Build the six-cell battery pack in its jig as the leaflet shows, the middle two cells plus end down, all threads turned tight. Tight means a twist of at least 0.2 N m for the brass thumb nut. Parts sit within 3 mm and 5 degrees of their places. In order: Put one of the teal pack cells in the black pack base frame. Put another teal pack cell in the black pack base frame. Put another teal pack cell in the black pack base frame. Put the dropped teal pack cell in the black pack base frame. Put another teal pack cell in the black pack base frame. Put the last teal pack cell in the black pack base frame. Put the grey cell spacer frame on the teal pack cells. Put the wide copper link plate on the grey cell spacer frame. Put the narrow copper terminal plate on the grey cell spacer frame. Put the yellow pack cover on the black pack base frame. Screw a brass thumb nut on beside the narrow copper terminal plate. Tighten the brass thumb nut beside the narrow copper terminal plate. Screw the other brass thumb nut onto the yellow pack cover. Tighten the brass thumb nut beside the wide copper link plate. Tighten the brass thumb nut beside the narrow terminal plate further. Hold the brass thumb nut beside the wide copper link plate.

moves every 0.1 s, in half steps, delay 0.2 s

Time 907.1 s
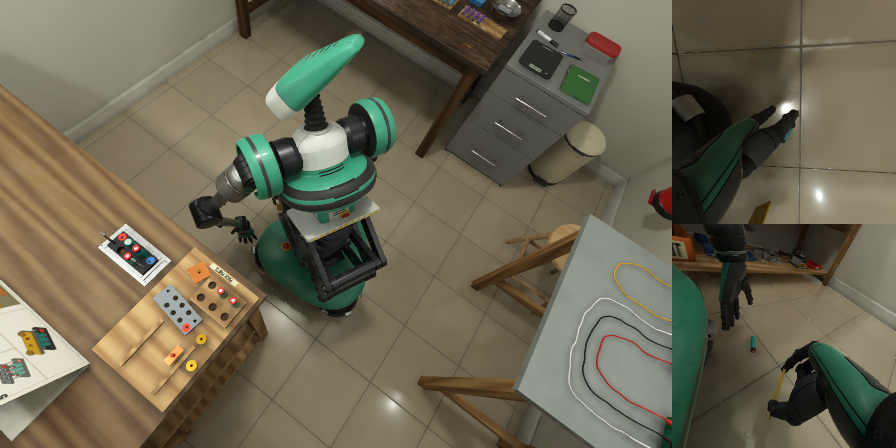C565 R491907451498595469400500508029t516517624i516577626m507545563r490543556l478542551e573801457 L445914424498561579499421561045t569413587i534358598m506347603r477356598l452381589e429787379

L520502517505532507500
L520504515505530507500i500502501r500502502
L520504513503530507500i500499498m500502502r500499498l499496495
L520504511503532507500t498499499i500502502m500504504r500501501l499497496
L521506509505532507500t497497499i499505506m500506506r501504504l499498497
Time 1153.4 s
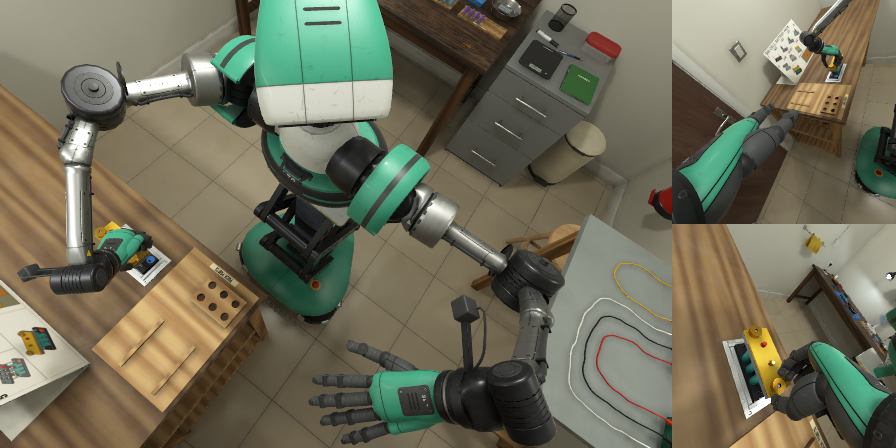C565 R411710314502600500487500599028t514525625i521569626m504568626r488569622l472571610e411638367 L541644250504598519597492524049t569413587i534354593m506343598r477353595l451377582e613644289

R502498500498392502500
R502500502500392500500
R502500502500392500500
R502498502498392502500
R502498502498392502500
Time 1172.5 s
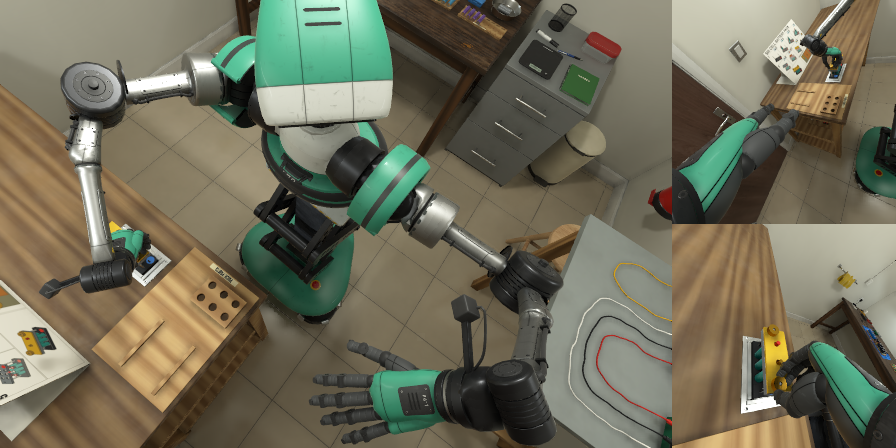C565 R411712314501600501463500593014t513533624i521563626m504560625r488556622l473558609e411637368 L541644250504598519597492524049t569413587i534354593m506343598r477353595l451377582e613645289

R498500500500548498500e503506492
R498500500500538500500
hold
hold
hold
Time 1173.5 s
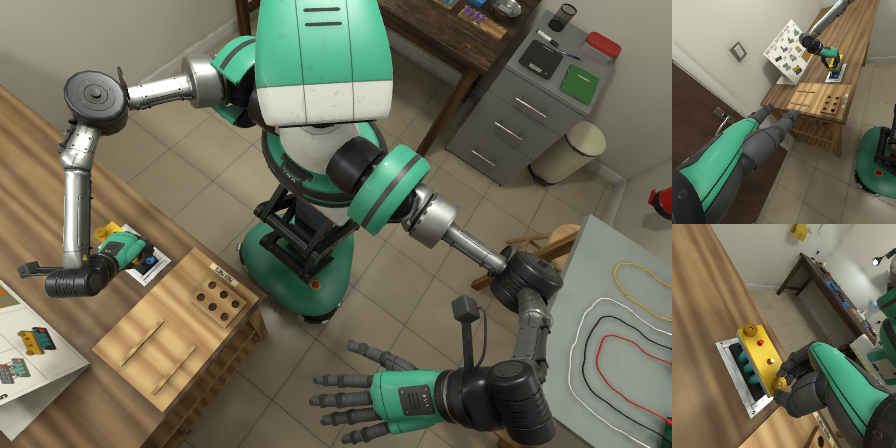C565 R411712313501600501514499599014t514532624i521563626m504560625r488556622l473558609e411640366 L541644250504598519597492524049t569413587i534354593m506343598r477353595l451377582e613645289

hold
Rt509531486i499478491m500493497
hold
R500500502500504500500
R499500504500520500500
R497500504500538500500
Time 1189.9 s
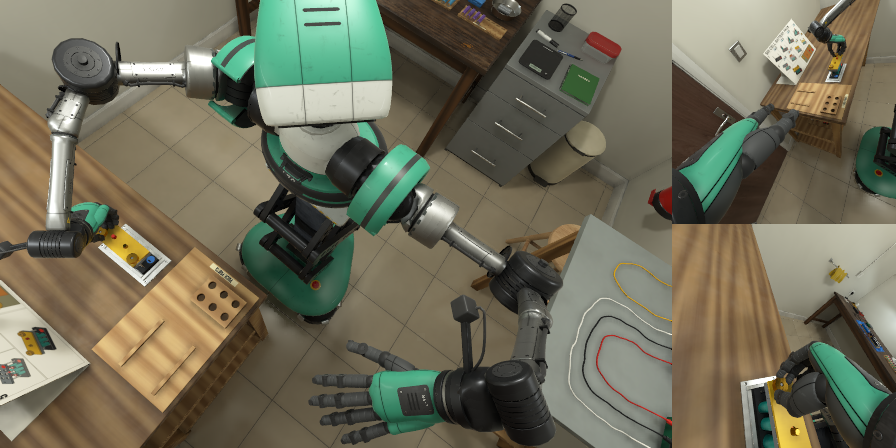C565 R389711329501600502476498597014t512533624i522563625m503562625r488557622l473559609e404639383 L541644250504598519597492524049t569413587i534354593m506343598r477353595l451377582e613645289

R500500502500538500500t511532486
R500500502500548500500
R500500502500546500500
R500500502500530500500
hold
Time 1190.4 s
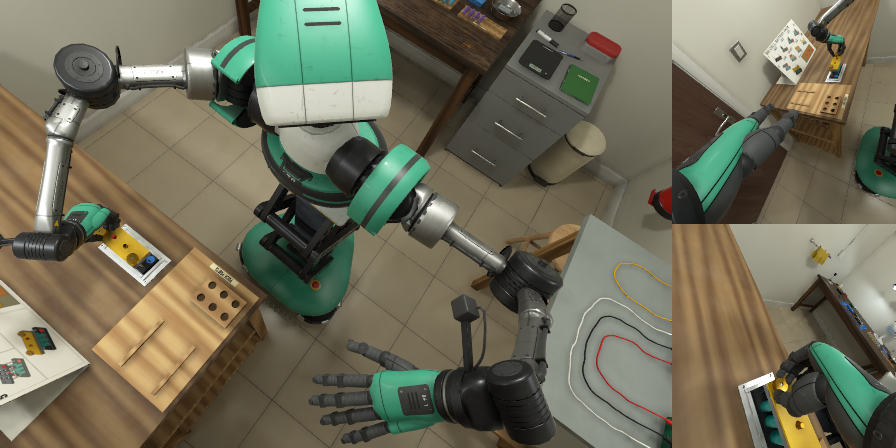C565 R389711329501600502498498600014t513533624i522563625m503562625r488557622l473559609e404640381 L541644251504598519597492524049t569413587i534354593m506343598r477353595l451377582e613645289

hold
R500500502500518500500
R500500502500536500500e501502494
R500500500500542500500
R500500502500540500500
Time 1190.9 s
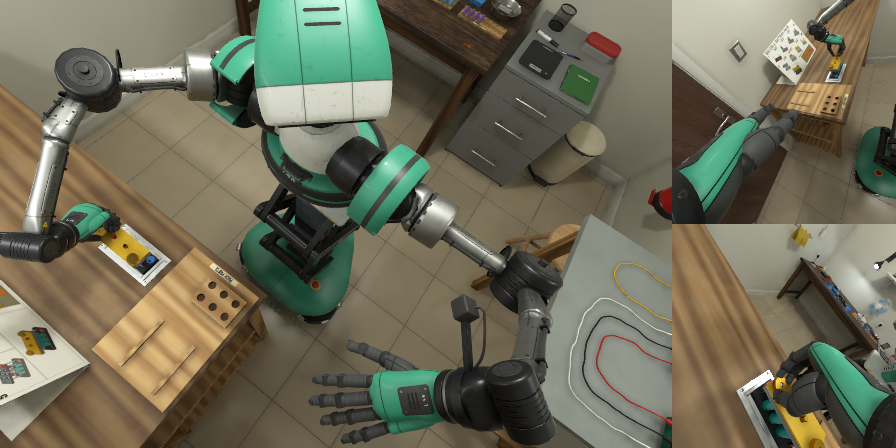C565 R389711329501600502515498599014t514533624i521563625m503562625r488557622l473559609e404642380 L541644251504598519597492524049t569413587i534354593m506343598r477353595l451377582e613645289

R500500502498526500500
Ri498481493r501493497
hold
R502500500500502500500
hold
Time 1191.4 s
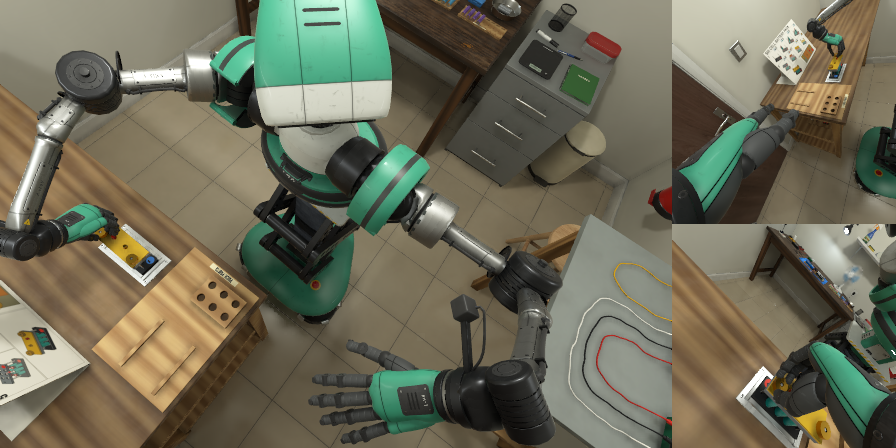C565 R389711330501600501540498592015t514533624i521563625m503562625r487559622l473559609e404643380 L541644251504598519597492524049t569413587i534354593m506343598r477353595l451377582e613645289

hold
R502498500500498500500t509525490i500486495m501493497r500495498
R502498500500496500500t503509498i500495499m500497499r500498499
R502498500500492500500t500499500i500501500m500501500r500501500l500501500
R502498500500488500500i499502500m500501500r500502500l500502500
R502498500500476500500t500499500i499502500m500502500r500504501l500503500
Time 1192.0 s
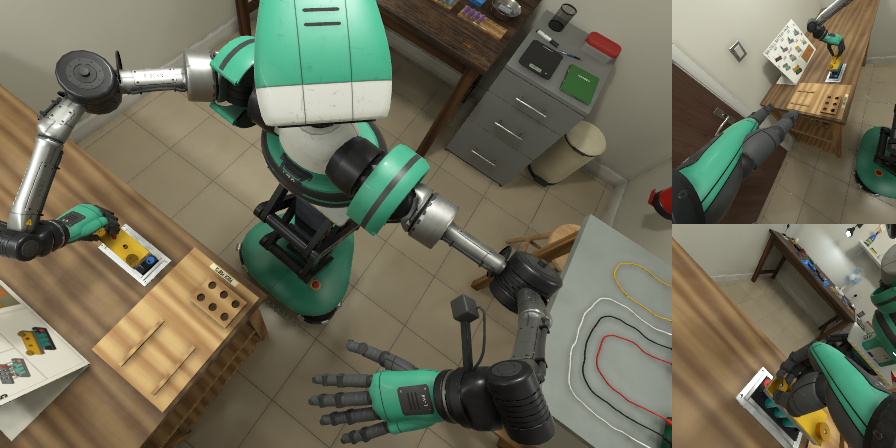C565 R389711329501600501538498593016t514532624i521564626m503562625r487558622l473559609e404643380 L541644251504598519597492524049t569413587i534354593m506343598r477353595l451377582e613645289

R500498500500462500500t500498500i499502500m500503500r500504500l500503500
R502498500498438500500t500494500i500505500m500506500r500507500l500507500
R502500498498418500500t500493499i500505500r500508499l500509500
R502500500500406500500t501496500i501503500l500508500
R502498500500404500500t501499500i500499500e497474530
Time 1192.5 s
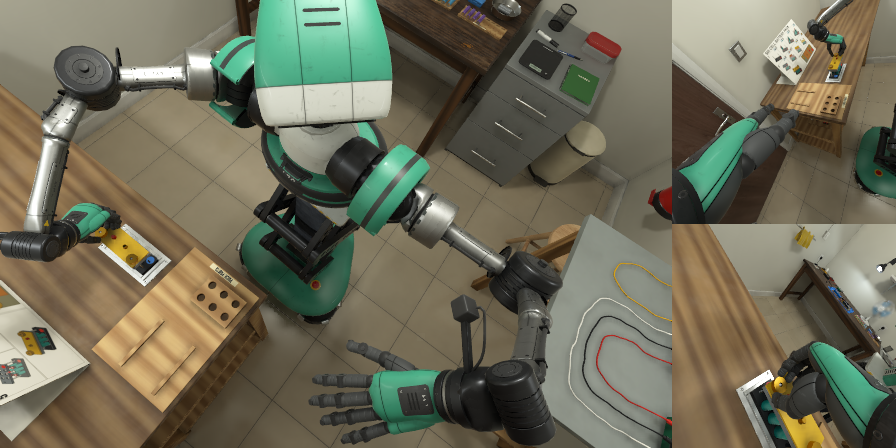C565 R389711329501600501493499600029t514525624i520570626m503568625r487566622l473566609e404640382 L541644250504598519597492524049t569413587i534354593m506343598r477353595l451377582e613645289

R502498500500404500500t501501500
R502500500500410500500i500498500
R502500500500444500500t500501500
R502500500500480500500
R500500500
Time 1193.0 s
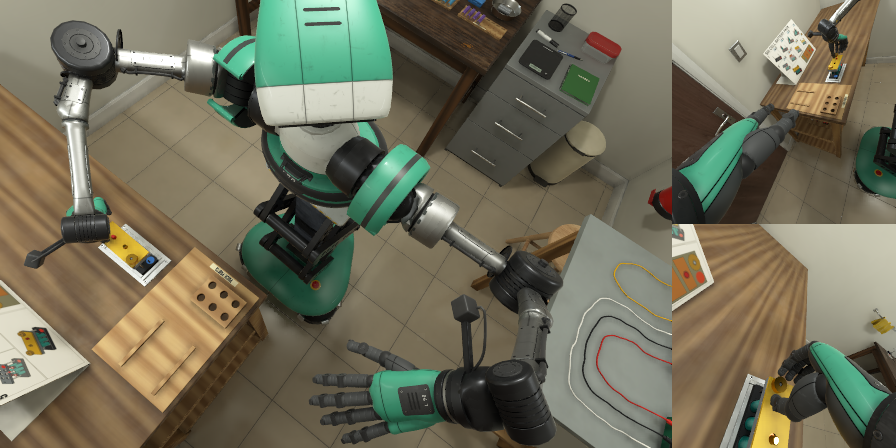C565 R390711329501600502427500568029t515524624i521569626m503569625r487569621l473571609e402635390 L541644251504598519597492524049t569413587i534354593m506343598r477353595l451377582e613645289

R500500500500500500500
hold
Rt500503500i500496500m501497500r500498500l500497500
R498498502500498500500t500505500i500494500m501495500r500495500l500495500
R498498502500494500500t500505500i500494500
R500500500500492500500t500505500m500495500r500495500l500495500
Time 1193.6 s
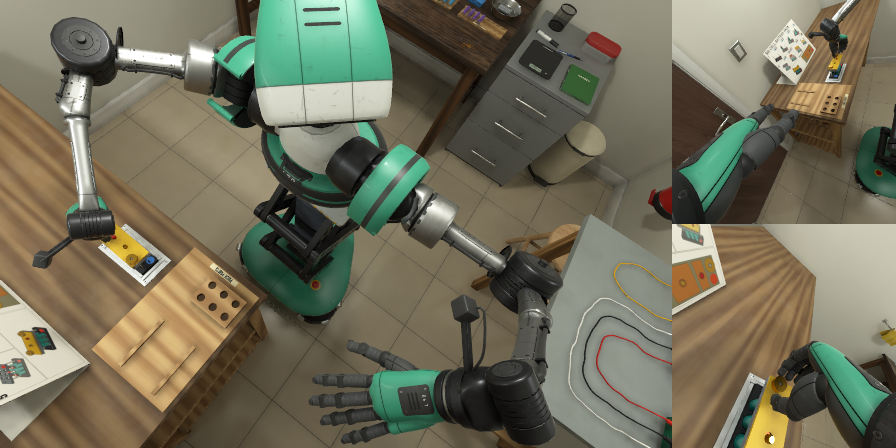C565 R390711329501600501425500566028t515525624i521568626m504569625r487569621l472570609e402635392 L541644251504598519597492524049t569413587i534354593m506343598r477353595l451377582e613645289

R500500500500494500500t500499500i500499499m500495500r500495500l500495500
Rt500499500m500495500r500495500l500495500
R500500500500504500500t500506498i500494498m500499499r500494500l500495500
R502500498500510500500t502520494i500488497m500496498
R502500498500518500500t502526491i499485496m500494497
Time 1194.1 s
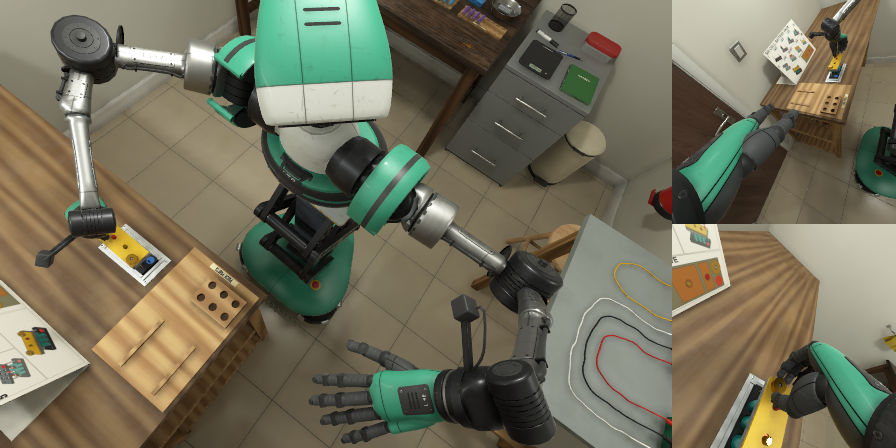C565 R389711330501600502422500562020t515528625i521564625m504562626r487560621l472562609e402635392 L541644251504598519597492524049t569413587i534354593m506343598r477353595l451377582e613645289

R500500500500534500500t503524492e503502478
R500502500500546500500i499485495m500492497
R500502500500534500500t505524492i499485495
Rt506525490i499484494m501491496
Rt507528489i498483494m501490496
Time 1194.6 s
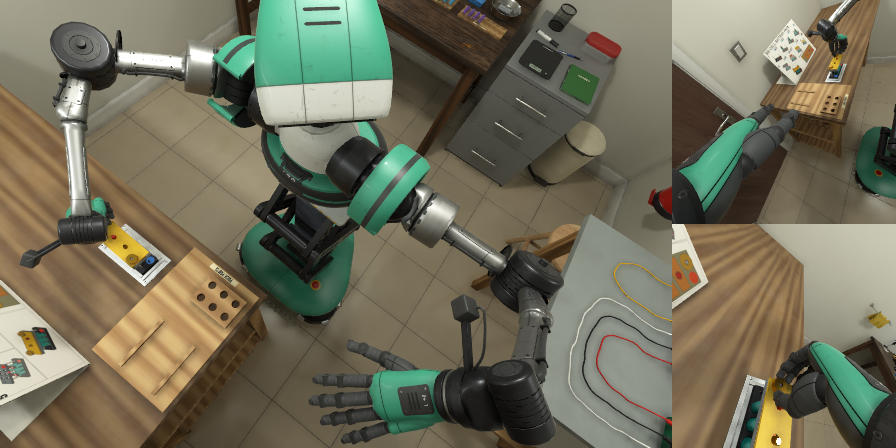C565 R389711329501600501441499581016t513532624i522562626m504563626r487557621l472559609e403636387 L541644250504598519597492524049t569413587i534354593m506343598r477353595l451377582e613644289

Rt508531486i498481493m501489495
R502502502500504500500
R502502502500520500500
R500502502500538500500t506530487m500488495
R500502502500546500500
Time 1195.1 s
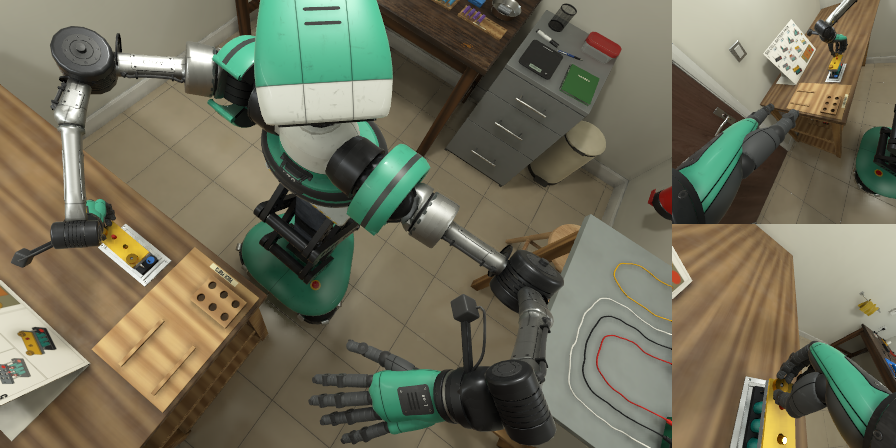C565 R389711329500600501448499585015t514533624i520562625m504564626r487557621l472559609e403636387 L541644251504598519597492524049t569413587i534354593m506343598r477353595l451377582e613644289

R502502502500546498500
R502502502500530498500t510530487
hold
R504502501500502500500
Rt512530487m502487494
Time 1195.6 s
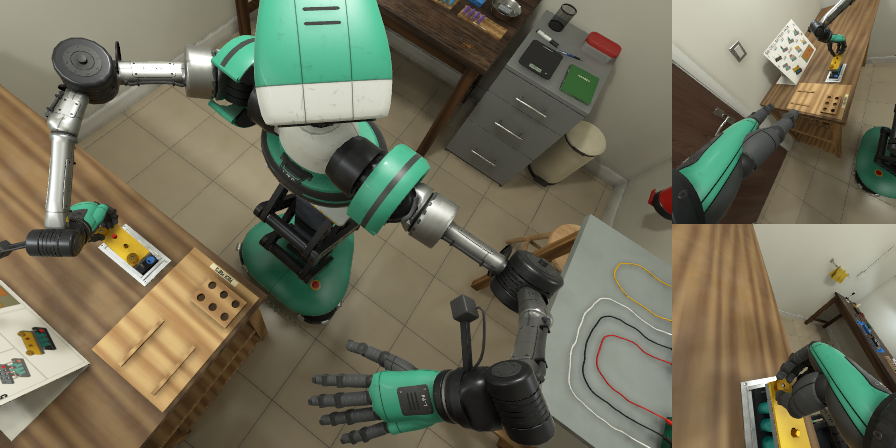C565 R389711329501600501474499597014t510533623i521561625m503564626r487557621l472559609e403639383 L541644251504598519597492524049t569413587i534354593m506343598r477353595l451377582e613644289

R502502500500502500500
R502502500500512500500
R500502500500524500500t513530487
R500502500500530498500
R502502500500528500500
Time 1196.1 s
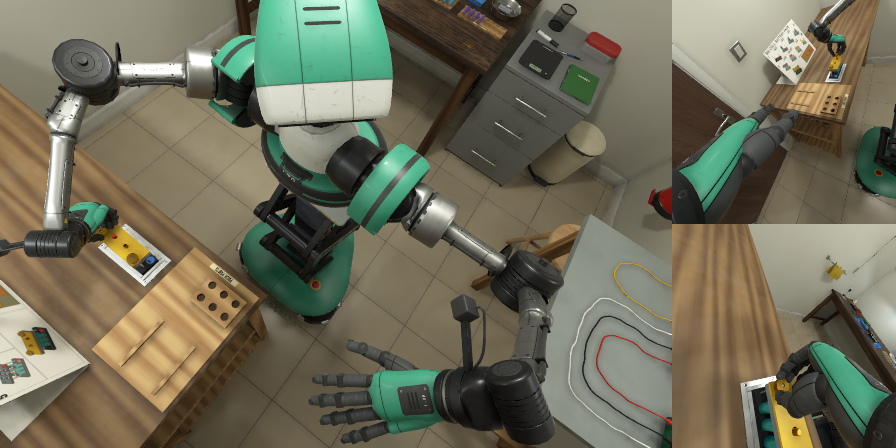C565 R389711329500600502479498598015t511533623i521561625m504564626r487557621l472559609e404639383 L541644251504598519597492524049t569413587i534354593m506343598r477353595l451377582e613644289

R502502500500518500500
hold
hold
hold
R504500501498498500500t505516495i500491497m500493498
R506498501498494500500t499500500i500499500m500499500
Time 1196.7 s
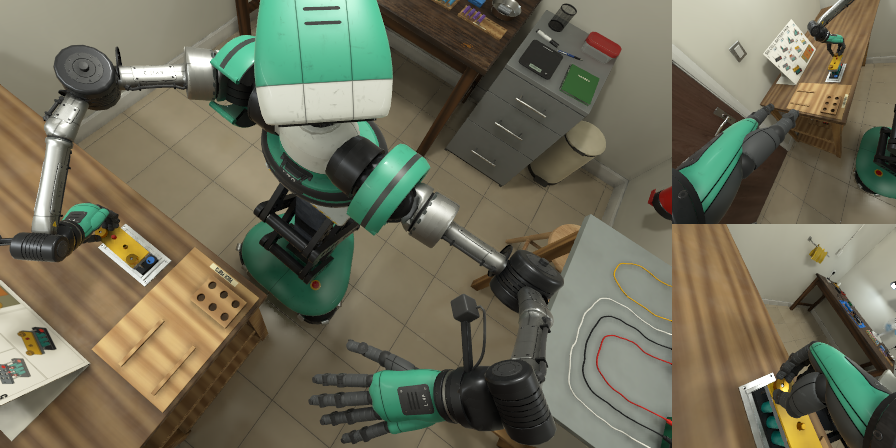C565 R388711329501600502495498600015t515532624i521561625m504564625r487557621l472559609e404641381 L541644251504598519597492524049t569413587i534354593m506343598r477353595l451377582e613644289

R506498501500490500500t500499500i500501500m500501500r500501500l500501500
R504498501500486500500t500499500i499502500m500502500r500502500l500502500e502488502
R502500500500476500500t500499500i499502500m500503500r500503500l500503500
R502500500500460498500t500498500i499503500m500503500r500504500l500504500
R502498500498434498500t500494500i500506500m500504500r500509500l500509500
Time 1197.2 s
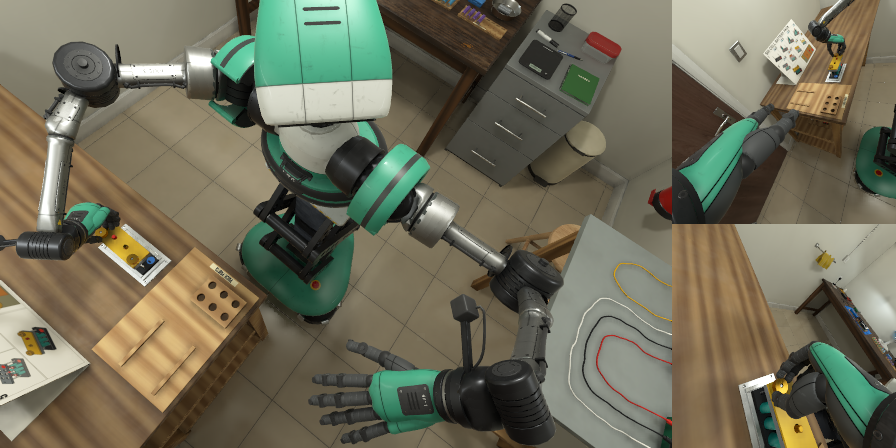C565 R389711329500600501486499599020t515530624i521564626m504566626r487558621l472560609e404639382 L541644251504598519597492524049t569413587i534354593m506343598r477353595l451377582e613644289

R502498500498416500500m500502500r500509500l500509500
R502498500500438500500t500497500r500507500
Ri500500499
Rt500501500i500499500
Ri500499500
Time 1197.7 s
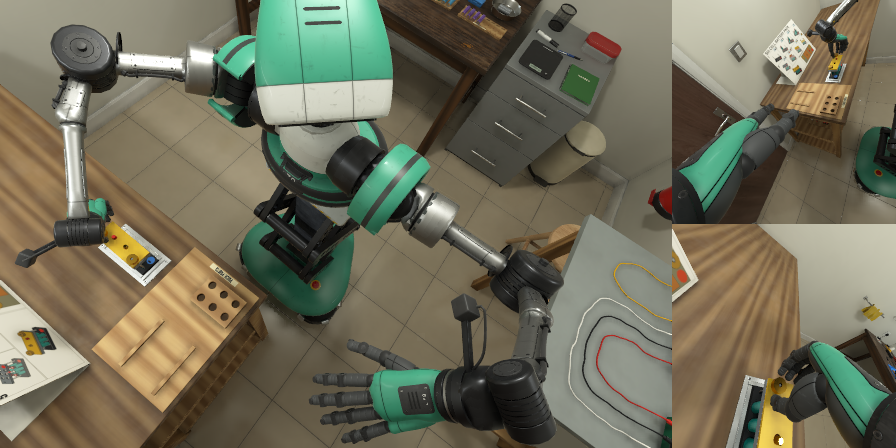C565 R390711329501600502439499579030t515524624i521570626m504569626r487568621l472570609e403636388 L541644251504598519597492524049t569413587i534354593m506343598r477353595l451377582e613644289

R500500500
hold
R502500502500498500500t500505500i500494500m500494500r500495500l500495500
R502500500500494500500
R502498498500492500500t500505500i500494500m500494500r500495500l500495500
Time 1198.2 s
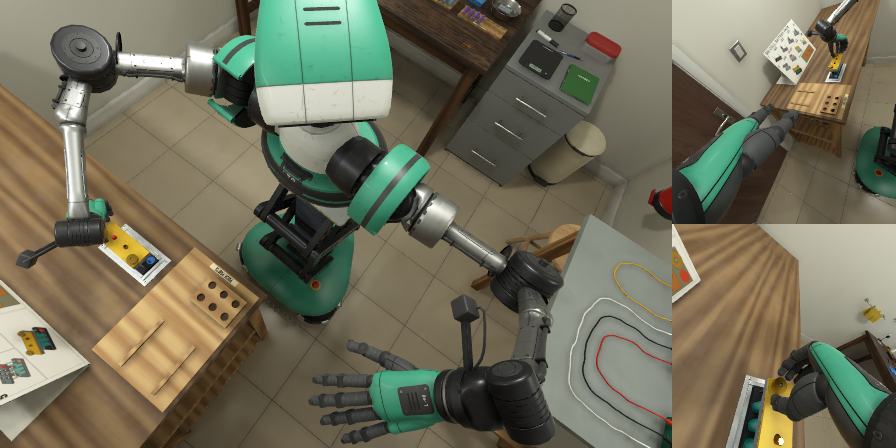C565 R390711329501600502438499579027t515526624i521567626m504568626r487568621l472570609e403636388 L541644251504598519597492524049t569413587i534354593m506343598r477353595l451377582e613644289

R500498498498494500500t500504500i500499500m500494500r500495500l500495500
Rt500504500m500494500r500495500l500495500
R500500500500500500500t500501500i500496499m500499499r500495500l500495500
R500500500500506500500t501512496i500490497m500497498r500495500l501495500
R500500500500514500500t502524491i499484495m500494496
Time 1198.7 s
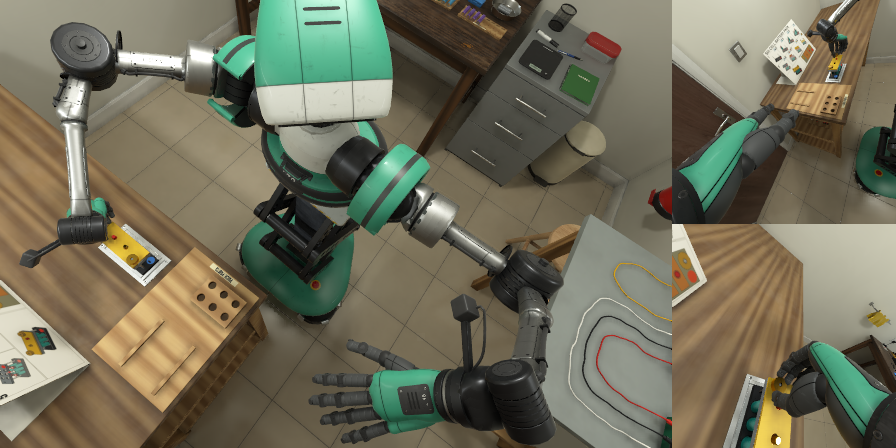C565 R390711329501600501435500576018t515530625i521565626m504561626r487560622l472562609e403636389 L541644251504598519597492524049t569413587i534354593m506343598r477353595l451377582e613644289

R500500498500526500500t503529488i499482494m501492496
R500502500502542500500t504527489
R500502500502542500500t505527489i499481493m501491496r500499500
R500502500500524500500t507527489m500490496
Rt509530487i499480493m500488496
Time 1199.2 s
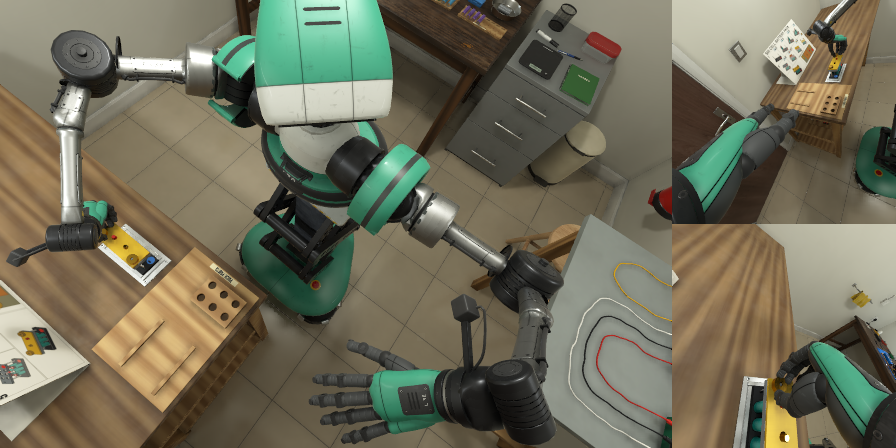C565 R390711329501600502457499590015t511533623i521563626m504563625r487556622l473558609e403638385 L541644251504598519597492524049t569413587i534354593m506343598r477353595l451377582e613644289

Rt511530487
Rt511531486m501488495
R500502500500510500500t511531486
R500502500500528500500
R498502500500542500500e505502485
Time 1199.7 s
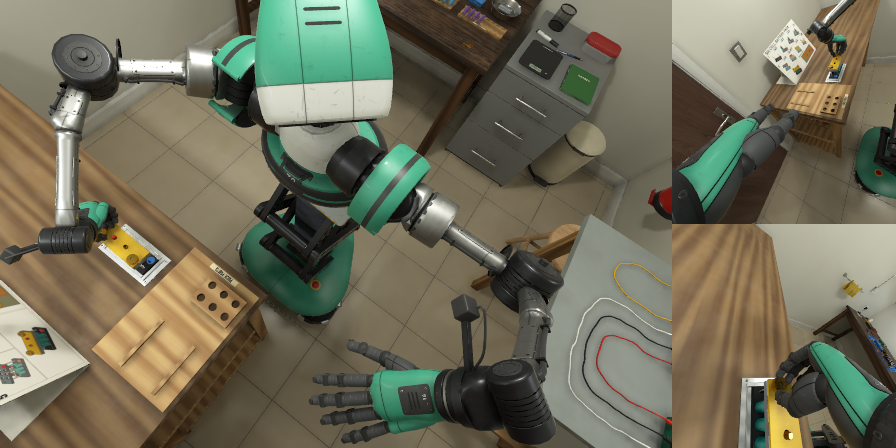C565 R390711329501600501462499593014t511533623i522563626m504563626r487555622l473558609e403638384 L541644251504598519597492524049t569413587i534354593m506343598r477353595l451377582e613644289

R498502502500548500500t513530486i497480492m500487494
R500502502500540500500
Rt517530487
R500502502500506500500
hold
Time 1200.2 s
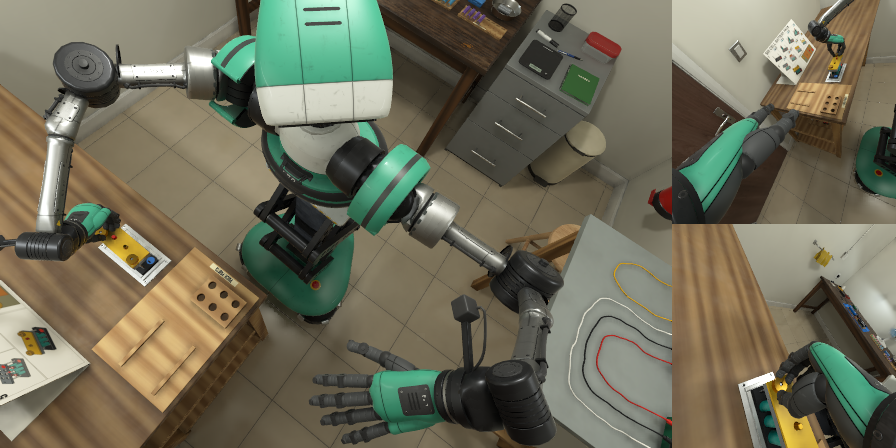C565 R389711329501600501492499600013t509534623i522563626m503562625r487555622l473558609e404639381 L541644250504598519597492524049t569413587i534354593m506343598r477353595l451377582e613644289

hold
R500502500500514500500t516531486i498479492m501490496
R500502500500524500500
R500502500500530500500
R498502502500528500500
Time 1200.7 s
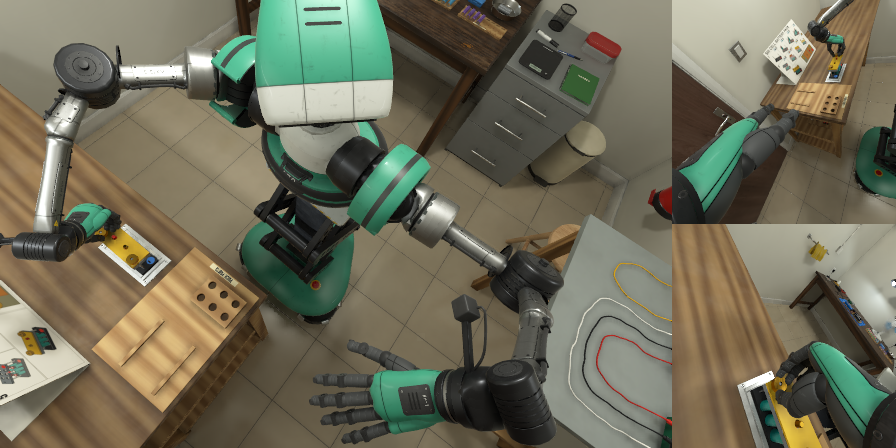C565 R390711329500600501501499600014t511534623i521564626m503561625r487555622l473558609e404640381 L541644251504598519597492524049t569413587i534354593m506343598r477353595l451377582e613644289

R498502502500520500500
Rt516531485i498478491
hold
hold
R500502500500512500500
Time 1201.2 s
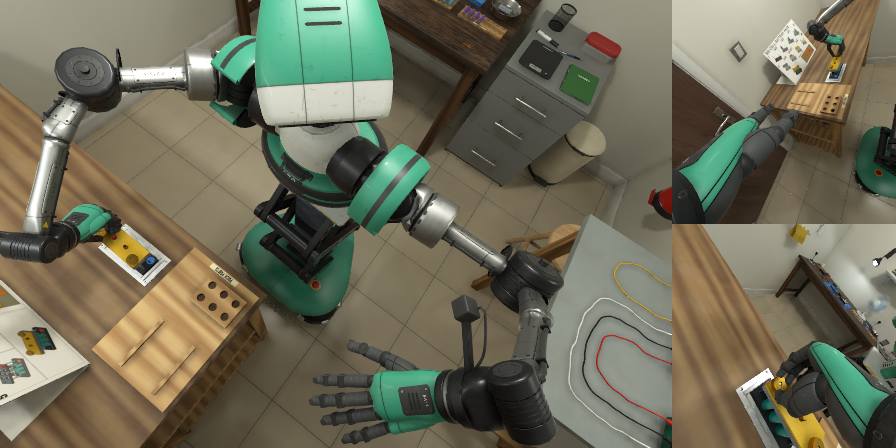C565 R390711329500600501514499599014t512533623i520564626m503560625r487555622l473558609e404641380 L541644251504598519597492524049t569413587i534354593m506343598r477353595l451377582e613644289

R498502502500524500500
R498502502500530500500
R498502502500530500500
R498502502500520500500t511531485m501493497
Rm501494497r501495498
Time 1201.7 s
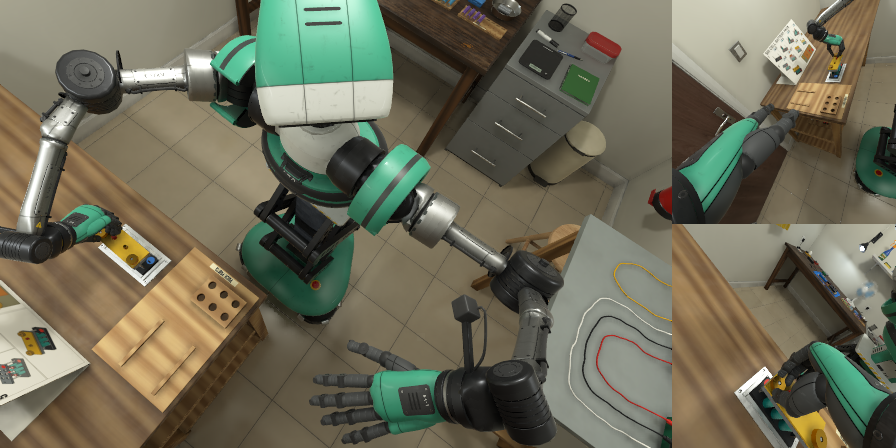C565 R390711329500600501531498595014t516533624i519565626m504559625r487556622l473558609e404642380 L541644250504598519597492524049t569413587i534354593m506343598r477353595l451377582e613644289

hold
hold
R498502502500514500500
R498502502500524500500
R498502502500520500500
hold
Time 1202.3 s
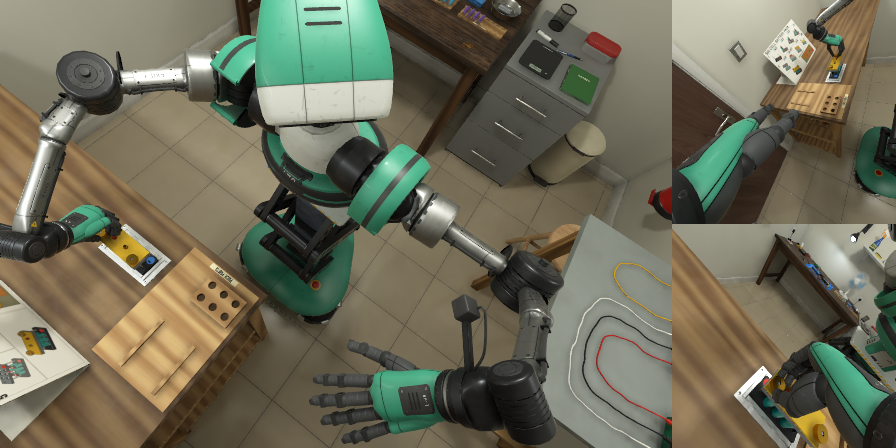C565 R390711329501600502536498593014t516532624i519565626m504559625r488557622l473558609e404643380 L541644251504598519597492524049t569413587i534354593m506343598r477353595l451377582e613644289

hold
R496500499500502500500t510524491i501483495m500496499r500494498
R496500501500498500500t504509498i500494499m500499500r500498499
R496500501500492502500t500499500i499500500m500501500r500501500l500501500
R498500502500488502500t500498500i499501500r500502500l500502500
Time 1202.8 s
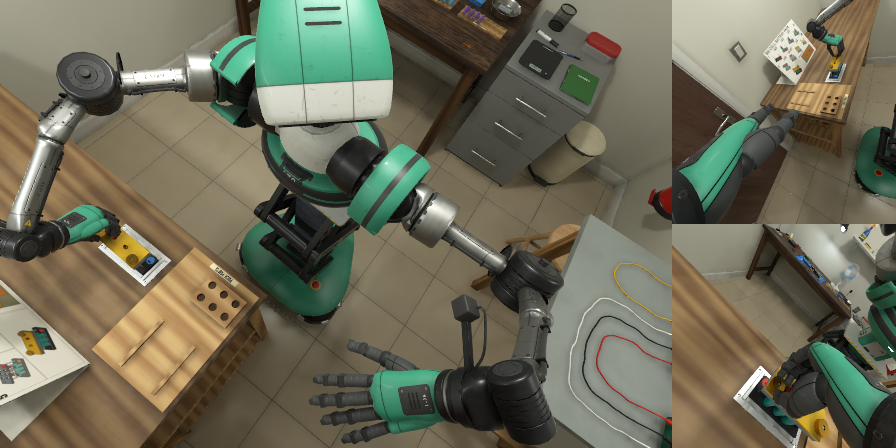C565 R390711329502600502541498591015t514532624i521565626m504559625r487558622l473558609e404643380 L541644251504598519597492524049t569413587i534354593m506343598r477353595l451377582e613644289

R498500500498478500500i499502499m500502499r500503500l500503500
R498500500498464500500t501498500i499502500m500503500r500504500l500503500
R500498500500440500500t501494500i499505499m500507500r500507500l500507500
R502498500500422500500i501504499m501508500r500509500l500509500e501478508
R502498498500412500500t501496500i502501499m500506500l500509500
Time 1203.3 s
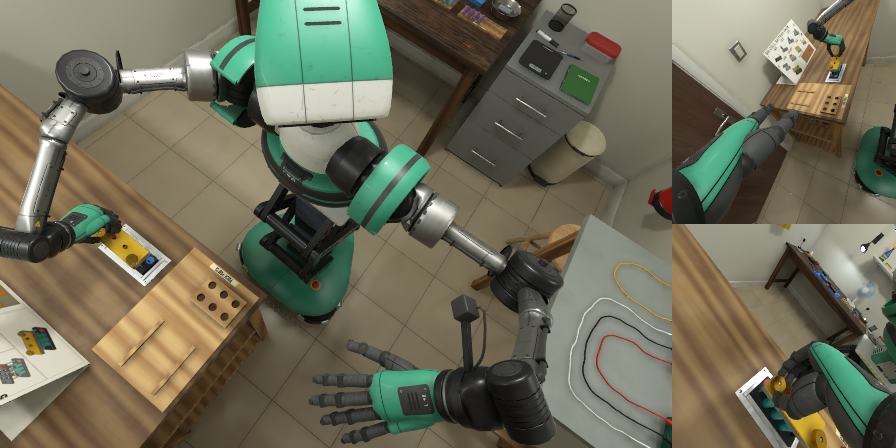C565 R389711329501600501521499598021t514529624i519568626m504562625r487561622l473561609e404642380 L541644251504598519597492524049t569413587i534354593m506343598r477353595l451377582e613644289

R502500500500410500500t500499500i502499500
R502500500500410500500i501498500m500500501
R502500500500418500500e496478538
R502498500500448500500i500499500
R502498500500480500500
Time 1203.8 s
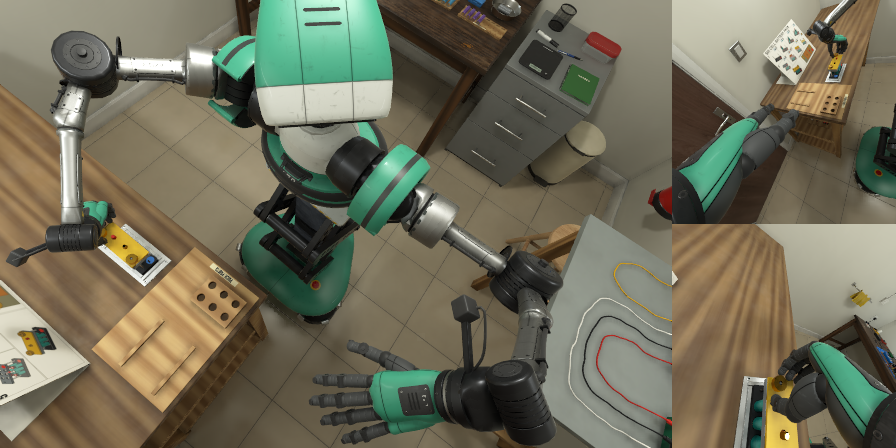C565 R390711329501600501439500579030t515524624i521569625m504569625r487570622l473571609e403636388 L541644251504598519597492524049t569413587i534354593m506343598r477353595l451377582e613645289

R500500500
hold
R500500500500500500500t500502501i500501500m500497500r500496500l500498500
R498500502500496500500t500504501i500501500m500494500r500494500l500495500
R498500502500494500500t500504500r500494500
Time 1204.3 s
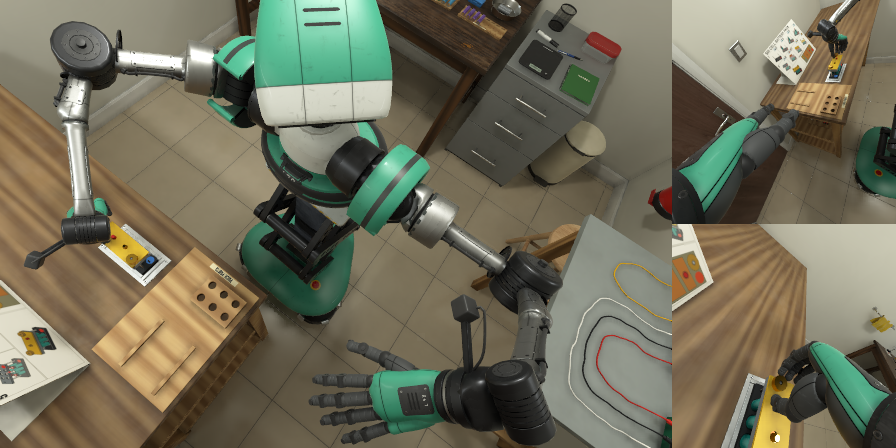C565 R390711329501600501432500573029t515525624i521569625m504568626r487569622l473571609e403635389 L541644251504598519597492524049t569413587i534354593m506343598r477353595l451377582e613645289

R498500502500494500500t500506500m500494500r500494500l500495500
R498500502500494500500t500506500m500499500r500494500l500495500
R500500500500498500500r500494500l500495500
R500500500500504500500t500501499i500499500m500498499r500499499l500498500
R500500500500510500500t501513496i500493499m500494498
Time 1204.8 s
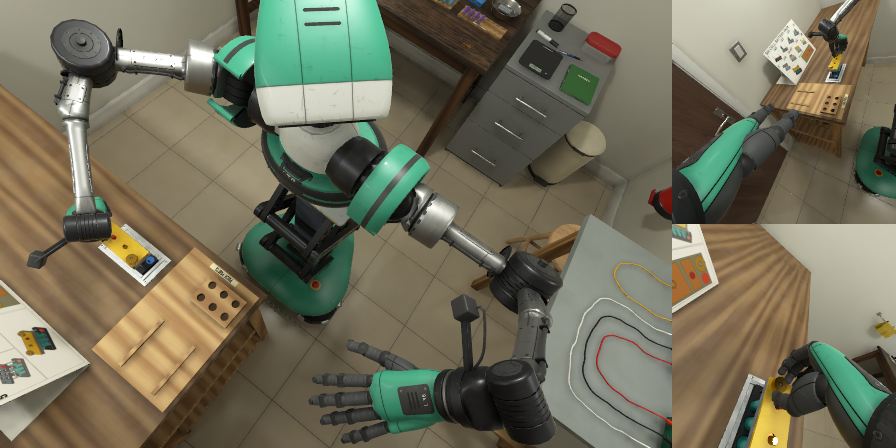C565 R389711329501600501429500570021t515531625i521570625m504563626r487559622l473563609e402635390 L541644251504598519597492524049t569413587i534354593m506343598r477353595l451377582e613645289

R500500500500518500500t503524490i500487496m500490496
R500500500500534500500t504532486i499484495m500489496
R498502500500546500500m501489495
R498500502500534500500m501488495r500499500l500499500
Rt507529487i499486496
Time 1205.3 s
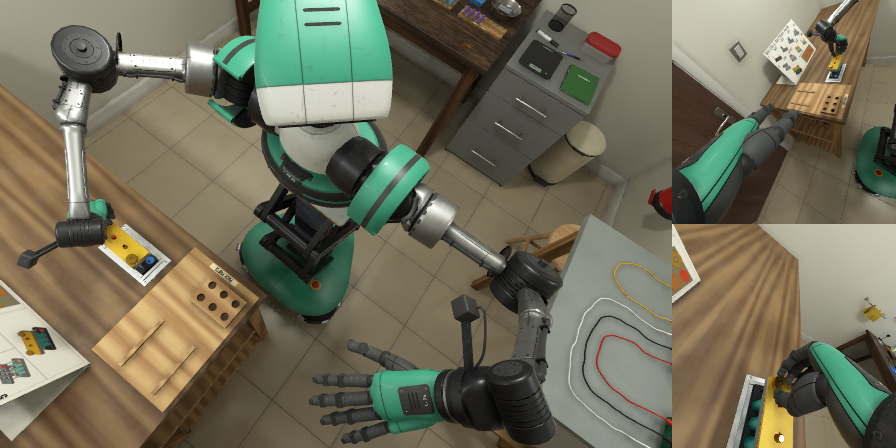C565 R390712329501600501443500582015t513534623i521566624m503562626r487560621l473562609e403636388 L541644251504598519597492524049t569413587i534354593m506343598r477353595l451377582e613645289

hold
R500500502t509530487
R500500502500504500500
R500500502500520500500
R500502502500538500500
R498500500500548500500
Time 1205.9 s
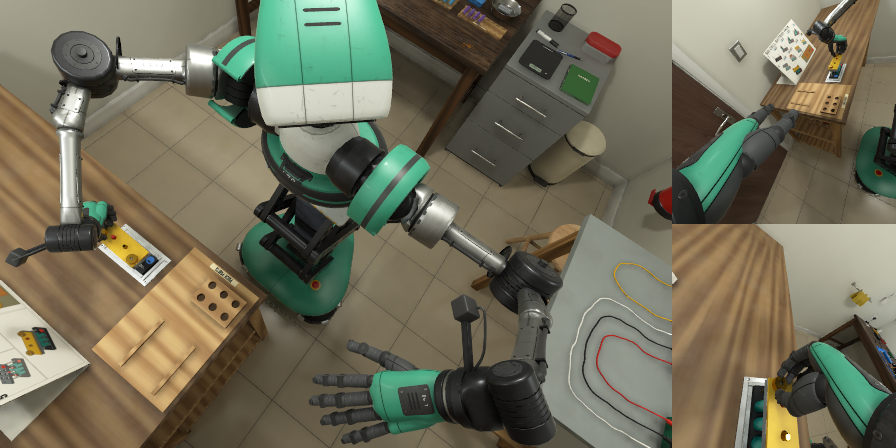C565 R389712329501600501452499588014t511534623i521565625m504563626r487559621l473561609e403637386 L541644251504598519597492524049t569413587i534354593m506343598r477353595l451377582e613645289

R500500500500546500500t512530486m501486494
R500500500500530500500
Rt515529486
hold
R498500502
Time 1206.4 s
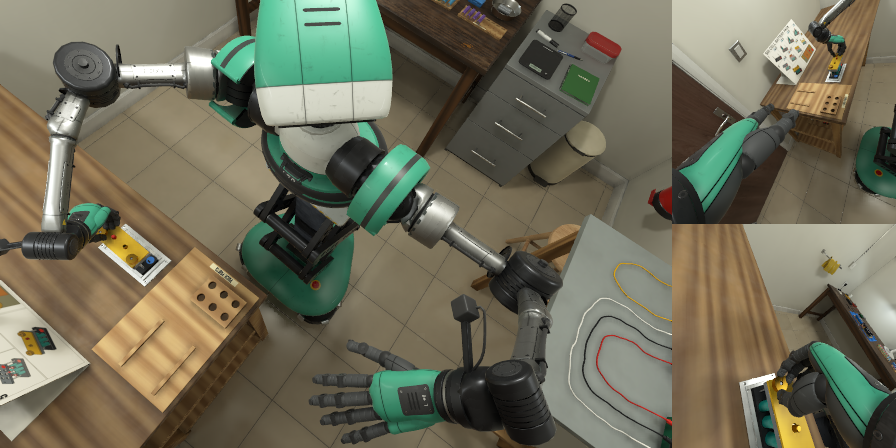C565 R389712329501600502483499599013t508535623i522565625m504562626r487559621l473561609e404640382 L541644251504598519597492524049t569413587i534354593m506343598r477353595l451377582e613645289

R498500502500504500500t516528487i498485495
R498500502500514500500
R498500502500524500500t517529487
R498500500500530500500
R498500500500528500500t518529486e503500494
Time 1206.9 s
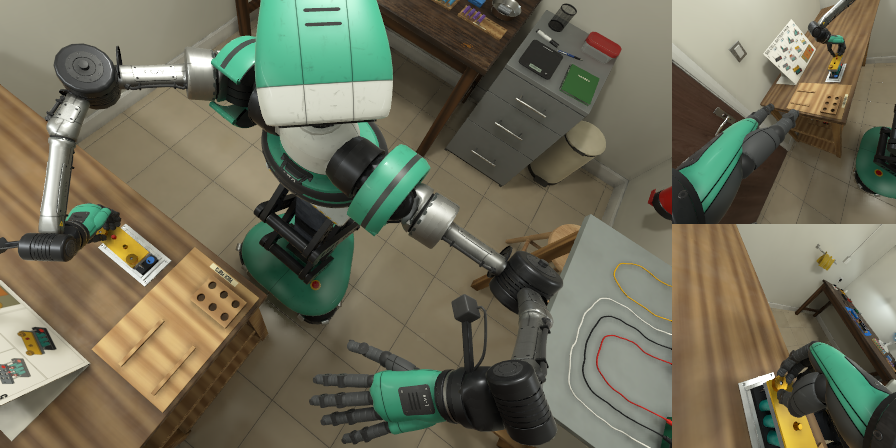C565 R390712329501600502492498600013t509536623i522565625m504561625r487559621l473561609e404641381 L541644251504598519597492524049t569413587i534354593m506343598r477353595l451377582e613645289

R498500502498520500500
hold
Rt518529486m500489495
R498500502500502500500
R498500502500504500500
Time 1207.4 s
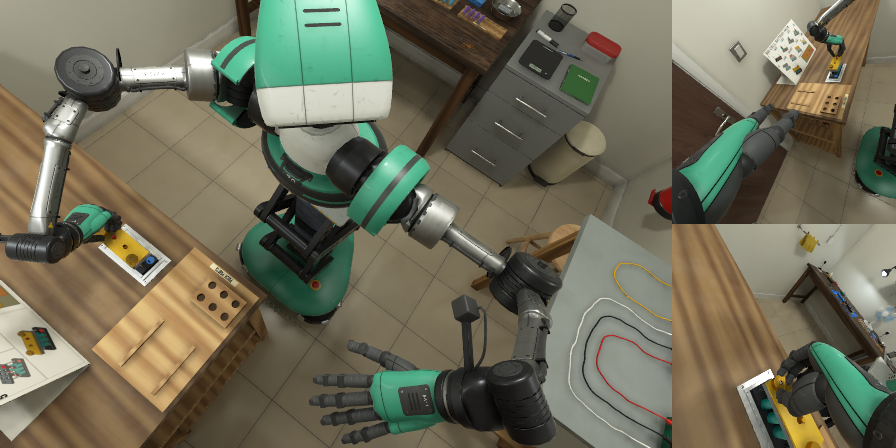C565 R390712329501600501505499600013t510535623i522566625m504561625r487559621l473561609e404641380 L541644251504598519597492524049t569413587i534354593m506343598r477353595l451377582e613645288

R498500502500514500500t519530486i498483494m501491496
R498500502500524500500
R498500502500530500500
R494500501500530500500t515526487
R494502501500520500500t512524488i499479493
